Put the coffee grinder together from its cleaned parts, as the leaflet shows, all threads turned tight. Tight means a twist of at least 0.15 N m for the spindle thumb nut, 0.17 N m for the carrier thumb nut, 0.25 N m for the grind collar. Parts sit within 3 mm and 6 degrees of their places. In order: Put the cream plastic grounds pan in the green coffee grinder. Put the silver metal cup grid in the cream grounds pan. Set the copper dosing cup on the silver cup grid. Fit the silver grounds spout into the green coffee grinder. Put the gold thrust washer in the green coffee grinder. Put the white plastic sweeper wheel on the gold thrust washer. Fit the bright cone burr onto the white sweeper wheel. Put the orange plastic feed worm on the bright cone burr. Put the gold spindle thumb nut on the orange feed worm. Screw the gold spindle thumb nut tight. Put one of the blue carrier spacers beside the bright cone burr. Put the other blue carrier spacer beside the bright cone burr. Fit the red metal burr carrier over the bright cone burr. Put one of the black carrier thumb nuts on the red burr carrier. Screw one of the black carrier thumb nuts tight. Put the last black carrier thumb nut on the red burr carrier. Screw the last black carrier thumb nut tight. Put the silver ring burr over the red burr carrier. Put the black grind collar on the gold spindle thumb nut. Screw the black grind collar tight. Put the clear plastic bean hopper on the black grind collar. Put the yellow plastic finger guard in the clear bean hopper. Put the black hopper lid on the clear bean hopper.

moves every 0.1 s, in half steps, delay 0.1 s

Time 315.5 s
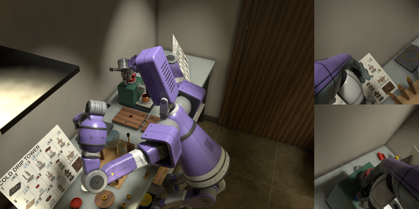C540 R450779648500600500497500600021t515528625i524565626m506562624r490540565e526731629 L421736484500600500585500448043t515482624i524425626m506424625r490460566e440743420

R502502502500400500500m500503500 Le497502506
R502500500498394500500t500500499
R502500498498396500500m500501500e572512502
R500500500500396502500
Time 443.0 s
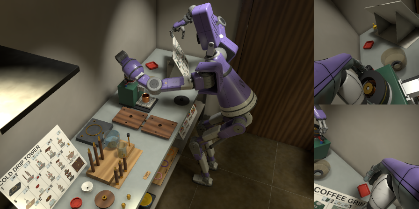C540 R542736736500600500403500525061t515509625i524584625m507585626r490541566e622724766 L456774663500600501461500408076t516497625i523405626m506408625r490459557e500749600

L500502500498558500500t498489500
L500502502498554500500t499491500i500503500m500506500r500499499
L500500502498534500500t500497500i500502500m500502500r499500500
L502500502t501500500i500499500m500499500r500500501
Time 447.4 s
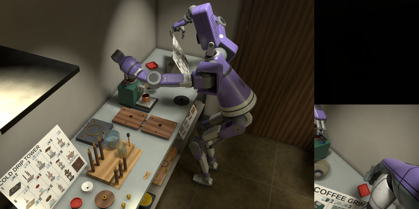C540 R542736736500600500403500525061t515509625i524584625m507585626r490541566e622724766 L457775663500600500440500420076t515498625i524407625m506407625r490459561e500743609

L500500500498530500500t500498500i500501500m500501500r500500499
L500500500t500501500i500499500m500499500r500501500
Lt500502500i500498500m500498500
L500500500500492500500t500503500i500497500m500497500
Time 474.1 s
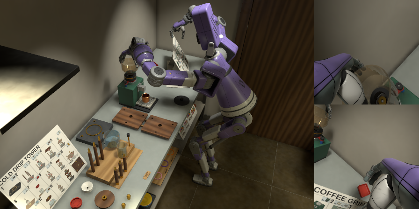C540 R542736736500600500403500525061t515509625i524584625m507585626r490541566e622724766 L456753665500600501578501438096t515521618i521392622m504396626r488397622e503724582

L500516500
L500520500
L500520500
hold
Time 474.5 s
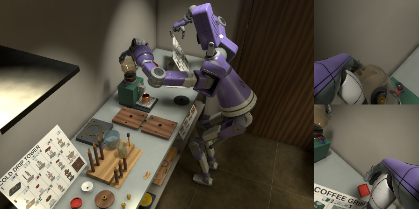C540 R542736736500600500403500525061t515509625i524584625m507585626r490541566e622724766 L456754665499600502578502438096t514521618i520391622m504396625r488397622e503725581

hold
L502508502t501495502i500509503
L502498502
L502490502
L502484500
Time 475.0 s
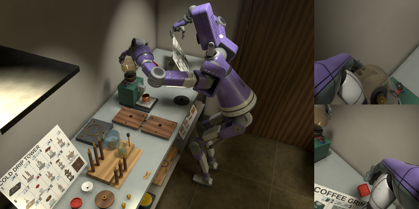C540 R542736736500600500403500525061t515509625i524584625m507585626r490541566e622724766 L456753665500600501578501438096t515521618i520392622m504396626r488397622e503725582

L500486500
hold
L500498500
hold
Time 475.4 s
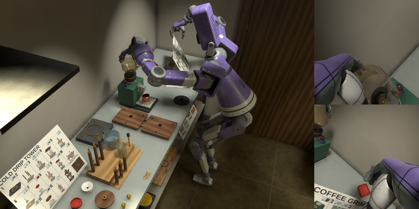C540 R542736736500600500403500525061t515509625i524584625m507585626r490541566e622724766 L456751665500600501578500438096t516521618i520392622m504396626r488397622e503724582

hold
L500504498498502504500e502496496
L500510496497502508500e503498490
L500514498497500506500e501502494
L500516500t498495502i500508503e500504498
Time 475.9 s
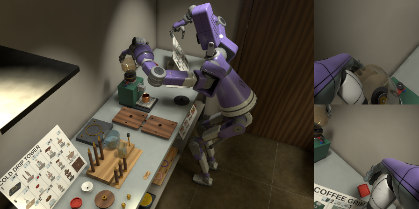C540 R542736736500600500403500525061t515509625i524584625m507585626r490541566e622724766 L456753664496600499578503437096t516521618i520392622m504396626r488397622e504724581

L498516500
L500516500
L500510500
hold
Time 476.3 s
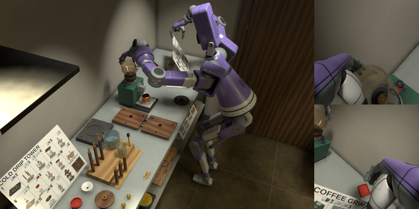C540 R542736736500600500403500525061t515509625i524584625m507585626r490541566e622724766 L456756664496600499578502437096t515521618i521391622m504396626r488397622e504725581

hold
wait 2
Lt502496502i500508503m500505501
Lt499499501i500503501m500502501
Lt500500499i500499500m500499500r500499500
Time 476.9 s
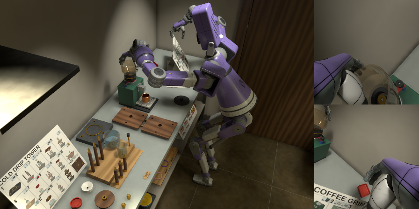C540 R542736736500600500403500525061t515509625i524584625m507585626r490541566e622724766 L456756664496600499578502437096t517522618i521390622m504396626r488397622e504725581

Lt497501499i500499499r500498500
Lt500501499i500499499m500498499r500497500
Lt498502499i500499499m500498499r500497500
Lt502506497i500494496m500492496r500493497
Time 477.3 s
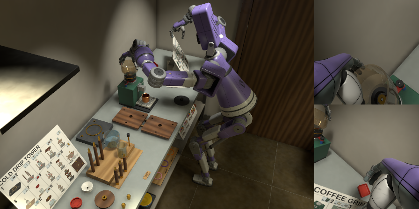C540 R542736736500600500403500525061t515509625i524584625m507585626r490541566e622724766 L456756664496600499578502437096t516524617i522388621m504393625r488394622e504725581

Lt501505496i499494495m500488492r500488494
Lt499505496i500495497m500490494r500489493
Lt497502497i500498499r500492495
L500496500m500498499
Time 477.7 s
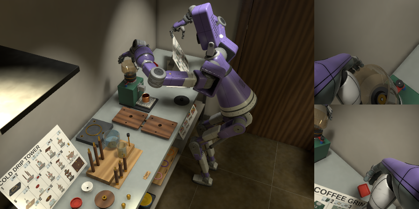C540 R542736736500600500403500525061t515509625i524584625m507585626r490541566e622724766 L456756664496600499578502437096t515531611i521382617m504382618r488382615e504725581

L500476500
L500456500t499498501
L500450500t500498502
L500460500t501497503
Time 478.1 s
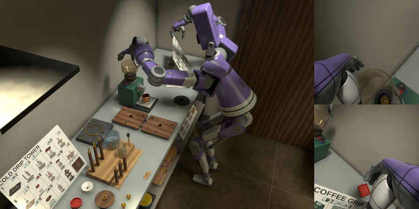C540 R542736736500600500403500525061t515509625i524584625m507585626r490541566e622724766 L456749664496600499578502437096t514530612i521382617m504381618r488381614e504722582

L500476500t501496504
Lt501497502
Lt500497501
hold
R498498504t500502500i500497500m500497500 L502500498
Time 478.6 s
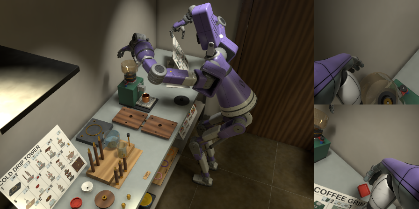C540 R542736736500600500403500525061t515509625i524584625m507585626r490541566e622724766 L456745664496600499578502437096t515524616i521382617m504381618r488381614e504721583

R494492525500502500500t500507500i500492500m500491500 L515498485
R486486551500504500500t500511500i500488500m500488500 L527492468500498500500
R480478576500506500500t500511500i500488500m500487500 L542488448500496498500e519494444
R476472592500506500500t500510500i500495500m500494500 L553486435500494498500e526494432
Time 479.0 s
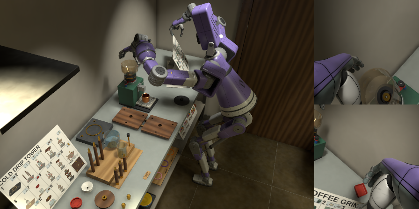C540 R539733746500600500404500527040t515518625i524573626m507573626r490541566e621725766 L462744658496600499579502438096t515524616i521382617m504381618r488381614e506720576

R474470598500508500500t500499500m500499500 L558486431502494498500e530502427
R474470600502508500500t500505499i499496500m500496499 L560484429502494498500e533502433
R472470601502508500500t500502500i500497500m500497500 L560486429500494496500e535506435
R474472602502508502500t500504499m500498499 L560484431500494496500e537502441
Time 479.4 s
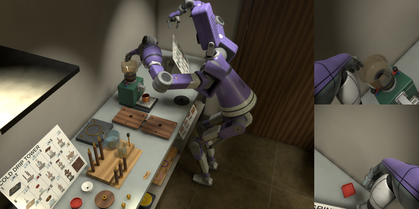C540 R533726771501600499406501533030t515523624i524568626m507568625r490541566e616722765 L476740640497600500582502443096t515524616i521382617m504381618r488381614e513721560

R479484604502508502500t501511498i500495499m499495499r500500498 L560484429500494496500
R485500604502508500500t500502500i500499500m500499500r500499500 L558486429500496496500
R494524599502510500500i500501500m500501501r500500501 L555486435500496496500
R504550594502510502500t499496501 L549488442500496496500
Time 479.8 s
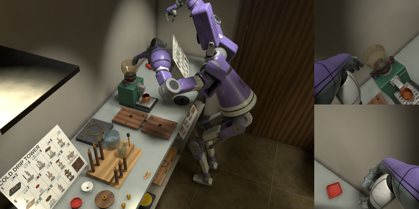C540 R531728793501600499408501539026t515527624i524568625m506568625r490540566e610721765 L489737626499600500584501446096t515524616i521382617m504381618r488381614e523723548

R517572579502510502500m500502500 L539490457500496496500
R525584564502508500500e539532507 L528492470
R529590556502508500500 L515496483
R529590554500508502500
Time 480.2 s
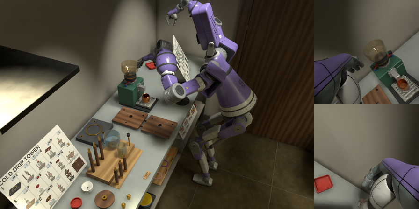C540 R536746807500600500411500545028t515525624i524569625m506569625r490541566e617728766 L494736620500600500585500447096t515524616i521382617m504381618r488381614e527725543

R528592552500508502500
R529594554500508500500
R528592552500508500500
R528592552500508500500
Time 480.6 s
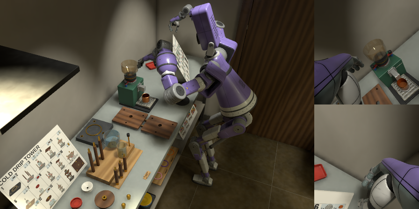C540 R541764817500600499413500549028t515525624i524569625m506569625r490541566e622735767 L494736620500600500585500447096t515524616i521382617m504381618r488381614e527725543

R528590552500506500500
R528592552500506500500
R526594546502506500500
R521594538502506500500e496516500
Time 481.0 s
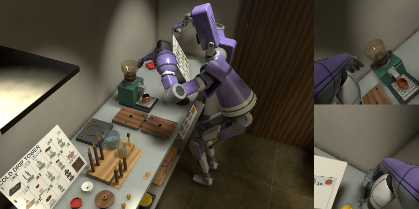C540 R547784828500600499415501553028t515525624i524569625m506569625r490541566e623740767 L493736620500600500585500447096t515524616i521382617m504381618r488381614e527725543

R514596525e490518501
R507594513500502502500e492520499
R504578504
R502552502
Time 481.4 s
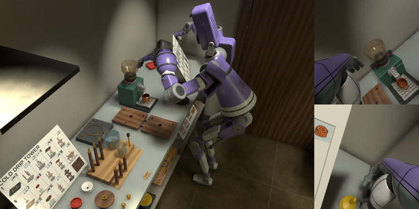C540 R550804832500600499416500555028t515525624i524569625m506569625r490541566e621744767 L493736620500600500585500447096t515524616i521382617m504381618r488381614e527725543

R500526500
hold
hold
hold
hold
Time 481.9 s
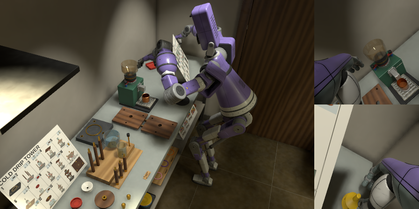C540 R550807832500600500416500555028t515525624i524569625m506569625r490541566e620745767 L493736620500600500585500447096t515524616i521382617m504381618r488381614e527725543

hold
R496514500
R494528500
R496534500
R498536500t500503500i500497500m500497500
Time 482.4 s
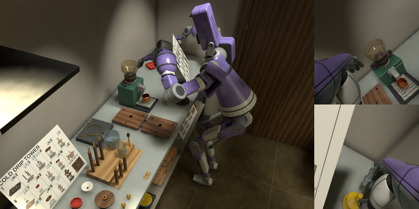C540 R549812832500600499416500555028t515525624i524569625m506569625r490541566e618747767 L493736620500600500585500447096t515524616i521382617m504381618r488381614e527725543

R500532500t500505500i500495500m500495500
R500526500t500505500i500495500m500495500
R500514500t500505500i500495500m500495500
Rt500504500i500495500m500495500
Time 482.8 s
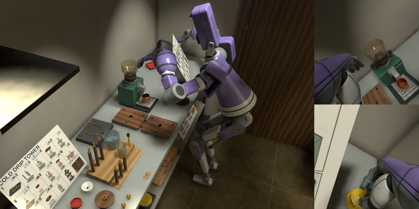C540 R549817832500600499416500555018t515530624i524563625m506563625r490541566e617749767 L493736620500600500585500447096t515524616i521382617m504381618r488381614e527725543

Rt500504500i500495500m500495500
Rt500504500i500494500m500495500
Rt500504500i500494500m500495500
Rt500504500i500494500m500495500
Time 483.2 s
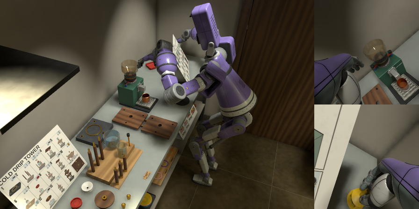C540 R549817832500600500416500555007t515535624i524557626m506557625r490541566e617749767 L493736620500600500585500447096t515524616i521382617m504381618r488381614e527725543

Rt500501500i500494500m500495500
Rt500504499i499497499m500498499
Rt501511496i498496497m499496497r500500498
Rt502518493i498494496m499494496r500500497
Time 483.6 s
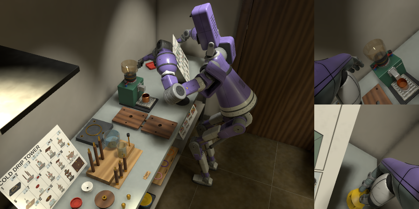C540 R549817832500600500416500555003t515536624i524554625m506555625r490541565e617749767 L493736620500600500585500447096t515524616i521382617m504381618r488381614e527725543

Rt502518493i498493497m499493496
Ri498492497r500500497
R500498500t501515495m500492496r500500497
R500482500t501514495i498491497
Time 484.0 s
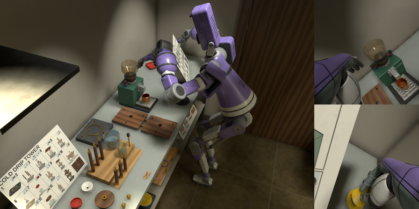C540 R549817832500600500416500555002t515538624i524555625m506555625r490541562e617749767 L493736620500600500585500447096t515524616i521382617m504381618r488381614e527725543

R500460500r500500497
R500434500
R498414500
R484406497r500501497
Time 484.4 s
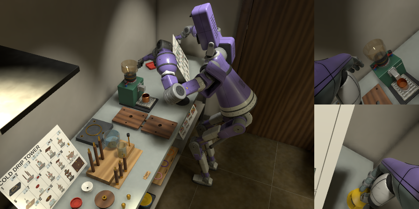C540 R548804832500600500416500555002t515538624i524554625m506555625r490541559e620745767 L494736620500600500585500447096t515524616i521382617m504381618r488381614e527725543

R467406493
R441420485500498498500
R420438481500496498500r500501499e438478497
R410450477500496500500e425474496
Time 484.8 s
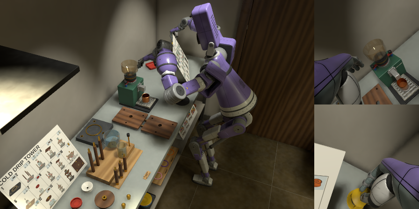C540 R534785828500600500415500553002t515538624i524554625m506555625r490542557e612740767 L493736620500600500585500447096t515524616i521382617m504381618r488381614e527725543

R407452474500496500500
R413450465502496500500
R424448454502496500500
R441444439500496500500
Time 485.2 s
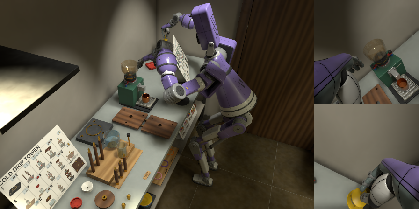C540 R518776821500600500414500551002t515538624i524554625m506555625r490542556e598735765 L493736620500600500585500447096t515524616i521382617m504381618r488381614e527725543

R460444425500496500500
R483448421500496500500
R495454420500496500500
R501466438e530484502
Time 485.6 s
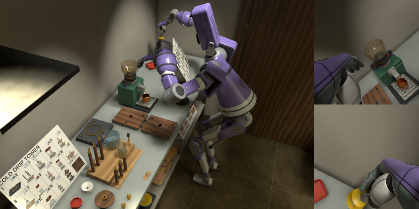C540 R513764803500600501413500549002t515538624i524554625m506555625r490542556e602731766 L494736620500600500585500447096t515524616i521382617m504381618r488381614e527725543

R502476456498498500500
R502488476498498500500
hold
hold
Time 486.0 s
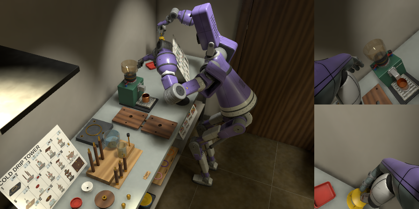C540 R513761799500600500412500548002t515538624i524554625m506555625r490542556e604729766 L493736620500600500585500447096t515524616i521382617m504381618r488381614e527725543

hold
B500502500
B499505500
B498508500
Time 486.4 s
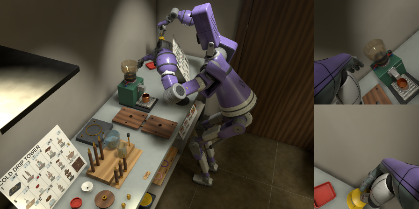C540 R513761798500600500412500548002t515538624i524554625m506555625r490542556e604729765 L493736619500600500585500447096t515524616i521382617m504381618r488381614e527725542

B498511500
B497514500
B496517500
R500498500t500514495r499501499 B496520500
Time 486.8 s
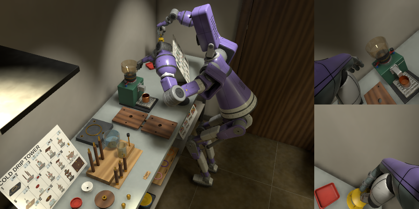C540 R512762792500600500412500548002t515538624i524554625m506555625r490542556e603729759 L492736614500600500585500447096t515524616i521382617m504381618r488381614e526725536

B496523500
B495526500
B494528500
B494530500
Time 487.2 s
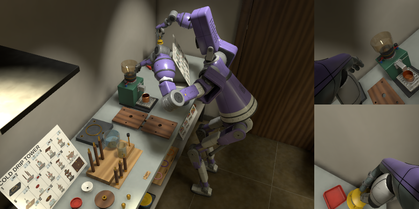C540 R509761779500600500412500548002t515538624i524554625m506555625r489543555e600729748 L489736601500600500585500447096t515524616i521382617m504381618r488381614e523725525

B493532500
B493533500
B493535500
B493537500
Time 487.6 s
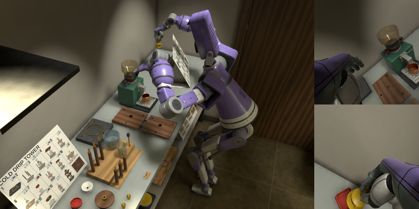C540 R506761765500600500412500548002t515538624i524554625m506555625r489543555e597729733 L486736586500600500585500447096t515524616i521382617m504381618r488381614e521725510

B492538500
B492538500
B492539500
B492538500
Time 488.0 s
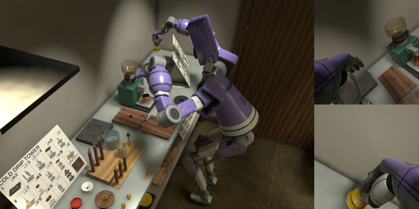C540 R503761749500600500412500548002t515538624i524554625m506555625r489543555e594729717 L483736571500600500585500447096t515524616i521382617m504381618r488381614e517725494

B492539500
B493539500
B493539499
B492538499
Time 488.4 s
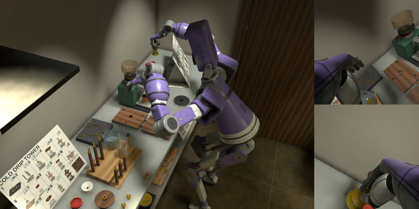C540 R499761731500600500412500548002t515538624i524554625m506555625r489543555e590729700 L479736552500600500585500447096t515524616i521382617m504381618r488381614e513725477

B492537500
B493534500
B493533500
B494531500
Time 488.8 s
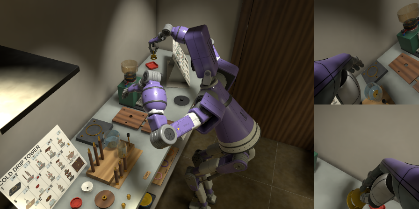C540 R496761716500600500412500548002t515538624i524554625m506555625r489543555e587729684 L476736537500600500585500447096t515524616i521382617m504381618r488381614e510725461

B494530500
B494527500
B495525500
B496522500
